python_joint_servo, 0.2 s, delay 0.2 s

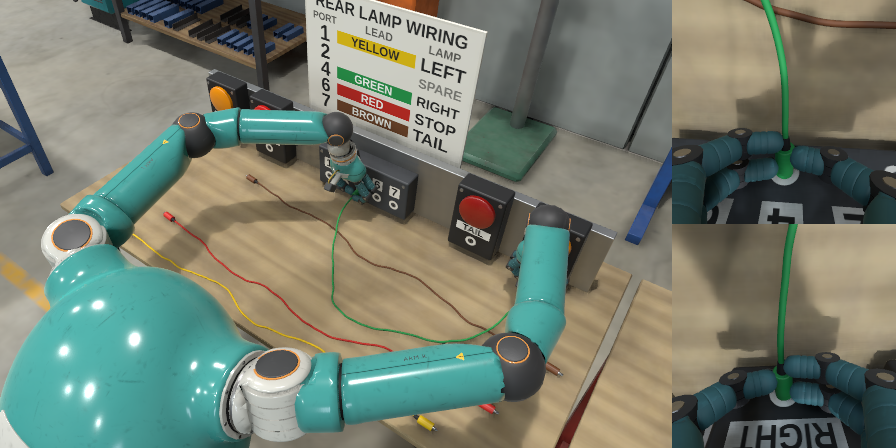R joints 104 81 -70 73 90 -73 -72, 666 -428 47, 34 -1 -94, 1 100 0, 6, tips 0 -14 130, 12 8 130, -12 12 132. L joints 124 39 -84 66 90 -76 -36, 669 30 46, 27 -6 -96, 4 100 -5, 6, tips 0 13 130, 12 -8 130, -12 -11 132. Torso joints 369. Base. Camera -181 -530 930, 58 42 -69, 59 -81 0
right.servo_j([1.810, 1.406, -1.222, 1.267, 1.577, -1.275, -1.252])
right.gripper.move(0.006)
right.move_thumb(0.000, -0.014, 0.130)
right.move_index(0.012, 0.008, 0.130)
right.move_middle(-0.012, 0.012, 0.132)
left.servo_j([2.160, 0.672, -1.464, 1.160, 1.578, -1.334, -0.626])
left.gripper.move(0.006)
left.move_thumb(0.000, 0.013, 0.130)
left.move_index(0.012, -0.008, 0.130)
left.move_middle(-0.012, -0.011, 0.132)
torso.move(0.369)
base.move(0.000, 0.000, 0.000)

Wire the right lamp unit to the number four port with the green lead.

right.servo_j([1.811, 1.399, -1.223, 1.257, 1.578, -1.280, -1.258])
right.gripper.move(0.012)
right.move_thumb(0.000, -0.019, 0.129)
right.move_index(0.012, 0.017, 0.130)
right.move_middle(-0.012, 0.018, 0.130)
left.servo_j([2.158, 0.667, -1.464, 1.147, 1.578, -1.332, -0.634])
left.gripper.move(0.011)
left.move_thumb(0.000, 0.018, 0.130)
left.move_index(0.012, -0.017, 0.130)
left.move_middle(-0.012, -0.018, 0.130)
